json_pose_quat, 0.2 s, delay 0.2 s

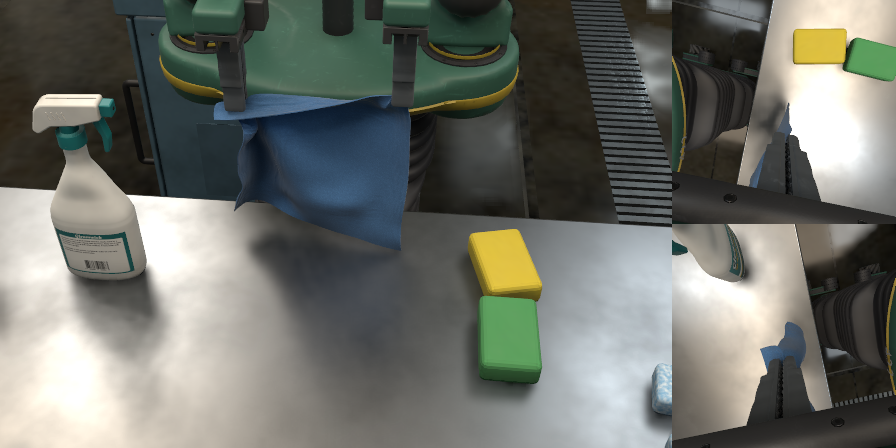R 388 -84 221, 0 0 -100, -100 0 0, 3. L 387 115 240, -1 0 -100, 100 1 -1, 2. Base. Camera 1203 132 786, -73 -9 -68, -11 99 -1
{"right": {"position": [0.388, -0.084, 0.221], "rotation": [0.002, 0.707, -0.707, -0.001], "gripper": 0.003}, "left": {"position": [0.387, 0.115, 0.240], "rotation": [0.003, -0.704, -0.710, 0.002], "gripper": 0.002}, "base": [0.000, 0.000, 0.000]}

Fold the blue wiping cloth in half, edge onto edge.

{"right": {"position": [0.428, -0.084, 0.185], "rotation": [0.004, 0.707, -0.707, -0.002], "gripper": 0.005}, "left": {"position": [0.427, 0.115, 0.203], "rotation": [0.001, -0.704, -0.710, 0.001], "gripper": 0.006}}
